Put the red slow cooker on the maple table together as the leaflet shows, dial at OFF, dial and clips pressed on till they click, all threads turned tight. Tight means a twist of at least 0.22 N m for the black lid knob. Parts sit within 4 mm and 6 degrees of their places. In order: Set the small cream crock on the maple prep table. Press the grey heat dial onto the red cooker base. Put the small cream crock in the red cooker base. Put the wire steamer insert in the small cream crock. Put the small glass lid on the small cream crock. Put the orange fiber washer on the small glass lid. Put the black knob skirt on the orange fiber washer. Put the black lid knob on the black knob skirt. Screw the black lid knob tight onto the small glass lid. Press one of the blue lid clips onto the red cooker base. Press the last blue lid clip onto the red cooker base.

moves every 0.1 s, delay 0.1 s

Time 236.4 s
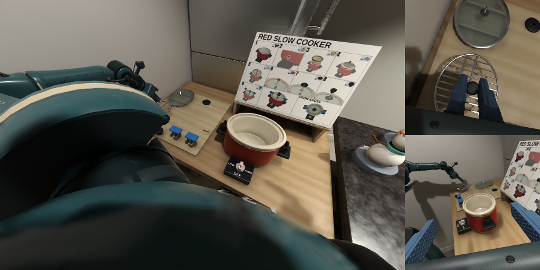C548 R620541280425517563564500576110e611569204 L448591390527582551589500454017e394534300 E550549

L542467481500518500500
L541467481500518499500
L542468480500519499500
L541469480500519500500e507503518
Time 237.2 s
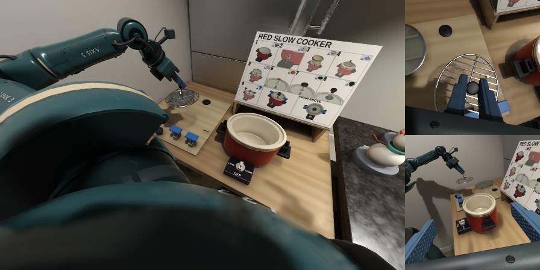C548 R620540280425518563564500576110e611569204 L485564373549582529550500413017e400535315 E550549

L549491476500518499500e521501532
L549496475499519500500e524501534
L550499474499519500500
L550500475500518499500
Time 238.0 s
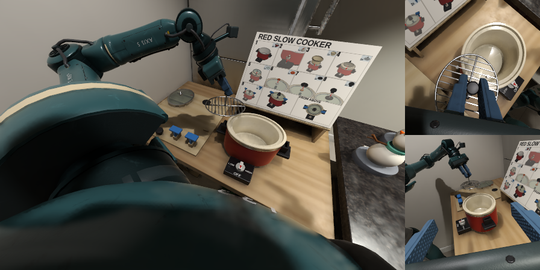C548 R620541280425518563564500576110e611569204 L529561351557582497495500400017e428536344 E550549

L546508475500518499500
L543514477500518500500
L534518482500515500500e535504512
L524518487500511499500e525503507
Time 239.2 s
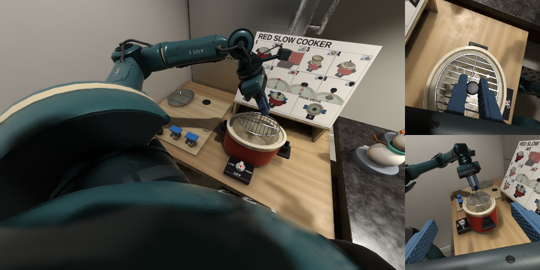C548 R620540280425517563564500576110e611569204 L553570338553582478462500408017e450539353 E550549

hold
hold
hold
hold
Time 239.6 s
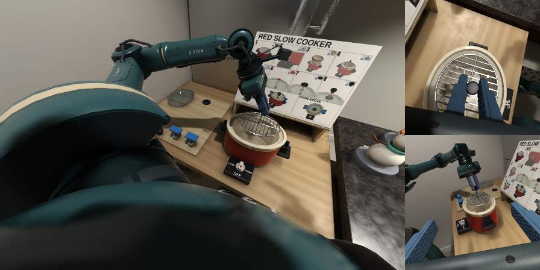C548 R620540280425517563564500576110e611569204 L553570338553582478462500408017e450539353 E550549

hold
hold
hold
hold
hold
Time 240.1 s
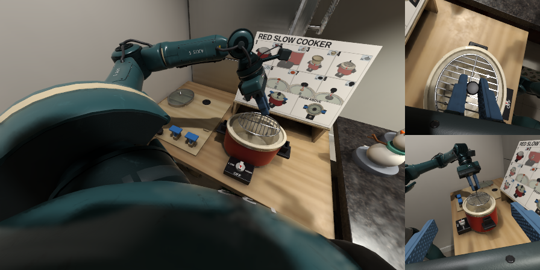C548 R620540280425517563564500576110e611569204 L553570338553582478462500408017e450539353 E550549

hold
hold
hold
hold
L499513500
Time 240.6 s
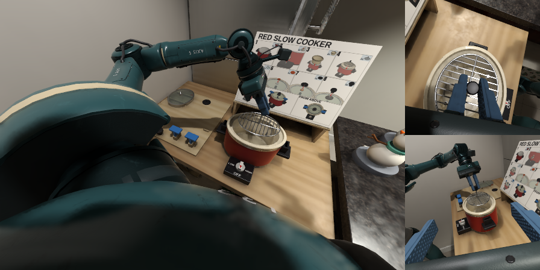C548 R620540280425517563564500576110e611569204 L553570338553582478462500408017e450539353 E550549

L498526499
L498534499500499500500
L498536499
L499535500
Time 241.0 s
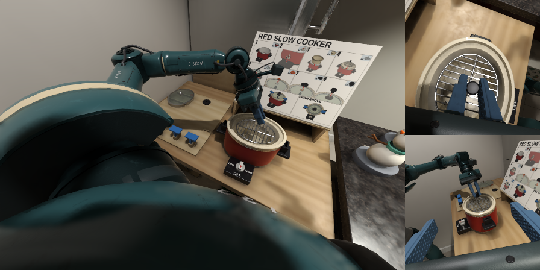C548 R620540280425518563564500576110e611569204 L552583338553582478462500407017e448542352 E550549

L499532500
L499524500
L500517500
L500512500
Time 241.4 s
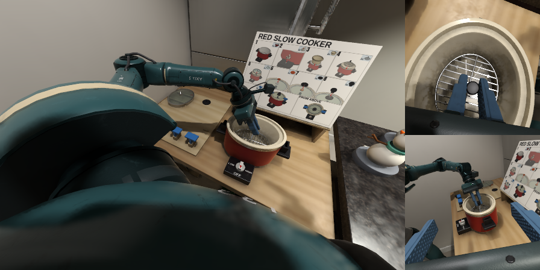C548 R620540280425518563564500576110e611569204 L552595338553582478462500407017e448546352 E550549

L500511499
L500507500
hold
hold
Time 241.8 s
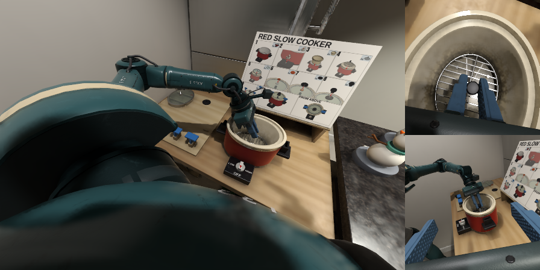C548 R620540280425517563564500576110e611569204 L552597338553582478462500407017e448547352 E550549

hold
hold
hold
hold
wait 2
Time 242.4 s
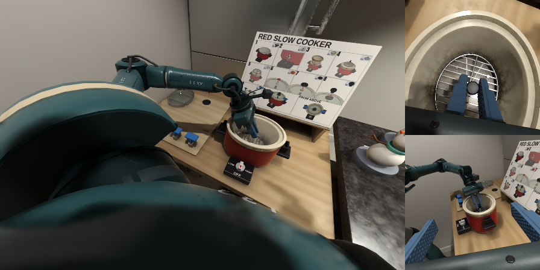C548 R620540280425517563564500576110e611569204 L552597338553582478462500407017e448547352 E550549

hold
hold
hold
hold
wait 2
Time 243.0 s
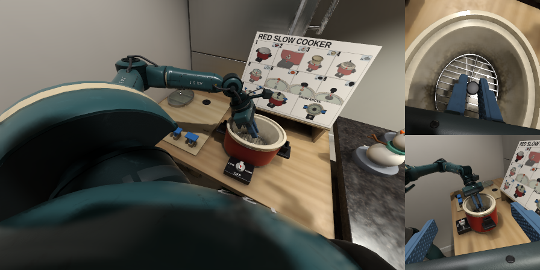C548 R620540280425517563564500576110e611569204 L552597338553582478462500407017e448547352 E550549

hold
hold
hold
hold
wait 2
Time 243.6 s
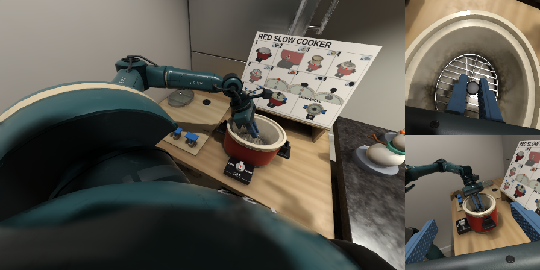C548 R620540280425517563564500576110e611569204 L552597338553582478462500407017e448547352 E550549

hold
hold
hold
hold
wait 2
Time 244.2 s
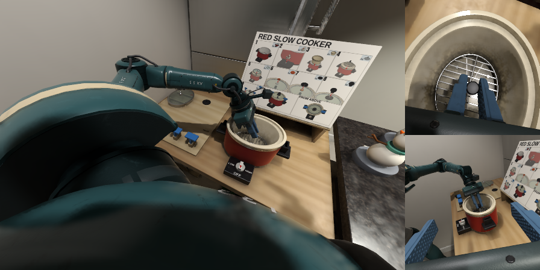C548 R620540280425517563564500576110e611569204 L552597338553582478462500407017e448547352 E550549

hold
hold
hold
hold
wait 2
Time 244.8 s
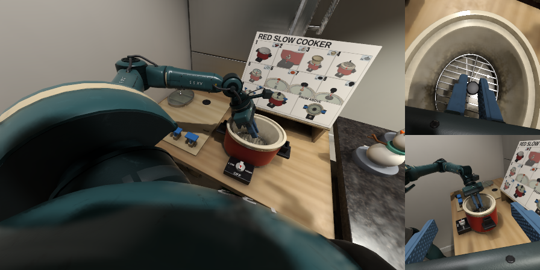C548 R620540280425517563564500576110e611569204 L552597338553582478462500407017e448547352 E550549

hold
hold
hold
hold
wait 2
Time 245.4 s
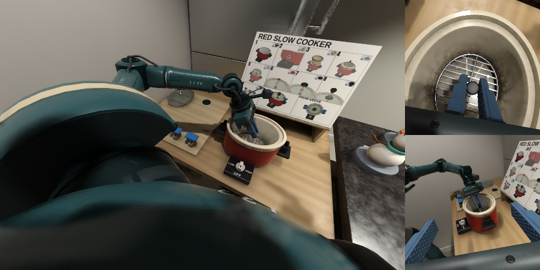C548 R620540280425517563564500576110e611569204 L552597338553582478462500407017e448547352 E550549

hold
hold
hold
hold
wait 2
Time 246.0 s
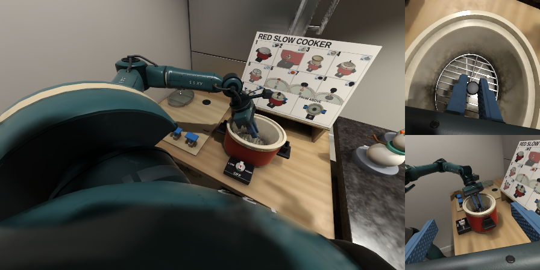C548 R620540280425517563564500576110e611569204 L552597338553582478462500407017e448547352 E550549

hold
hold
hold
hold
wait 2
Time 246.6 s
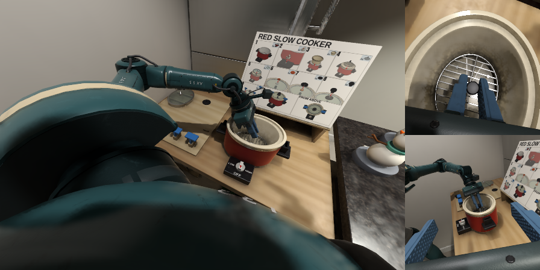C548 R620540280425517563564500576110e611569204 L552597338553582478462500407017e448547352 E550549

hold
hold
hold
hold
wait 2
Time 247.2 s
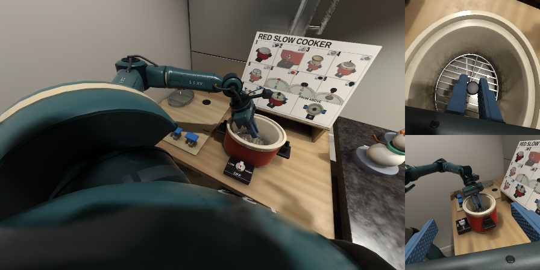C548 R620540280425517563564500576110e611569204 L552597338553582478462500407017e448547352 E550549

hold
hold
hold
hold
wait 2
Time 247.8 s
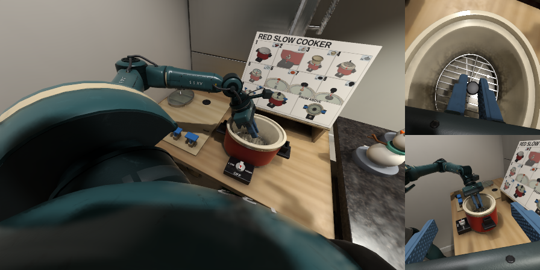C548 R620540280425517563564500576110e611569204 L552597338553582478462500407017e448547352 E550549

hold
hold
hold
hold
hold
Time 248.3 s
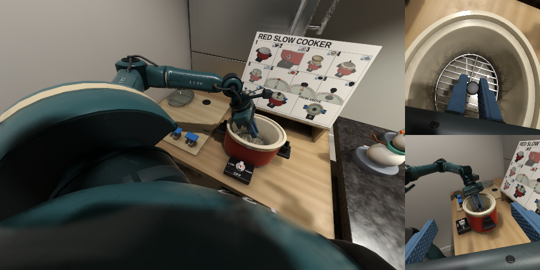C548 R620540280425517563564500576110e611569204 L552597338553582478462500407017e448547352 E550549

hold
hold
hold
hold
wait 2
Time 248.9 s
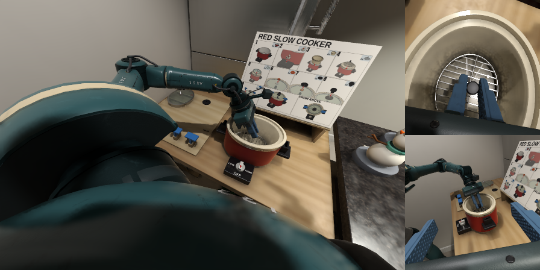C548 R620540280425517563564500576110e611569204 L552597338553582478462500407017e448547352 E550549

hold
hold
hold
hold
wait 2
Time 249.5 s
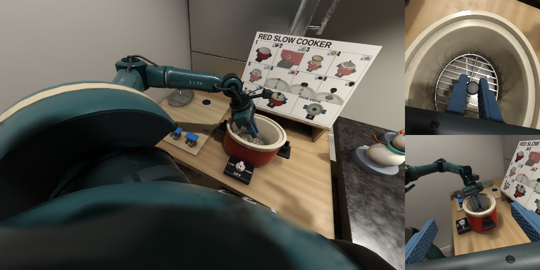C548 R620540280425517563564500576110e611569204 L552597338553582478462500407017e448547352 E550549

hold
hold
L499501500499500500523
hold
L500501500500500500500
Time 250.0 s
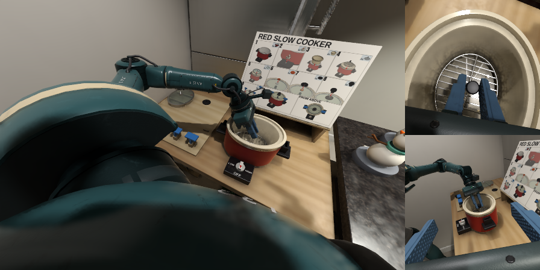C548 R620540280425517563564500576110e611569204 L552598338553582478462500407029e448547352 E550549

hold
hold
L500490500
L500475500500500500495
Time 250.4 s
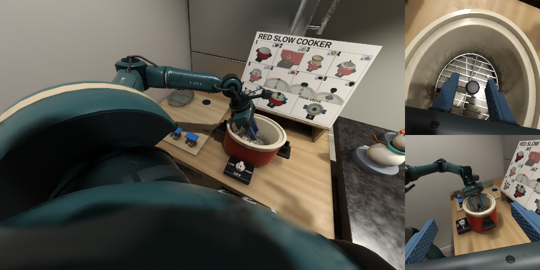C548 R620540280425517563564500576110e611569204 L552596338553582478462500407040e448546352 E550549

L499463502500499500500e499485501
L498458504500498500500e496486500
Re499500502 L489466514500494499500e485489496
L476484528500487497500
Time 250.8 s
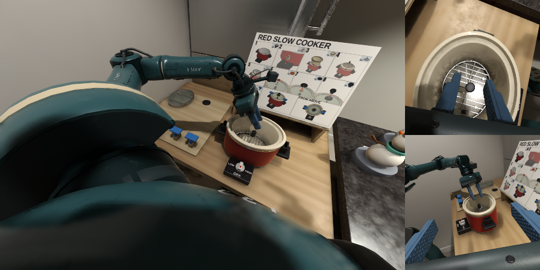C549 R615544276426517565566500575110e605573200 L547585338554581480465500406035e441545351 E550549

L469494537501483496500
L467498539501482496500
L467499539501481496500
L467500539501482496500
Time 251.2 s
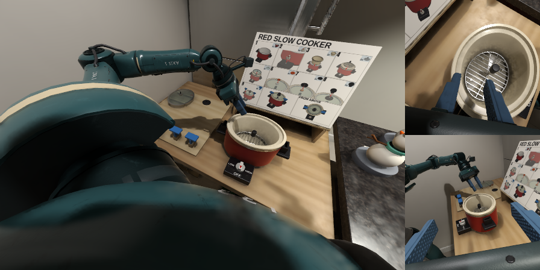C548 R620541280425517563564500577110e611569204 L536579357563578498493503400035e428538344 E550549

L466500540501482496500
L466500540501482496500
L466499539501482496500
L466499539501482496500e480495483
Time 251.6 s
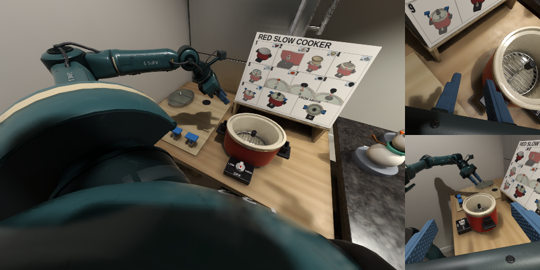C548 R620541280425517563564500577110e611569204 L521579374566574516520504402035e416535335 E550549

L466500539501482496500e483498484
L465499540501481496500
L465499539501481496500
L465500539501482496500
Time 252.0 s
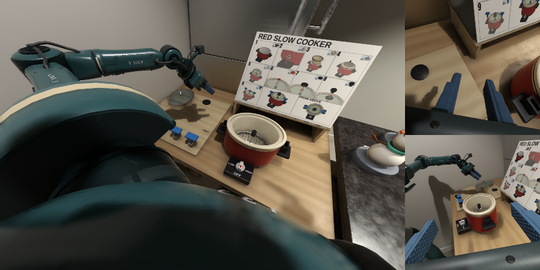C548 R620540280425517563564500576110e611569204 L505578391563569535547503412035e410533329 E550549

L465502539501482497500
L465503539502482497500
L465507537502481496500
L466511535502481497500e499501499
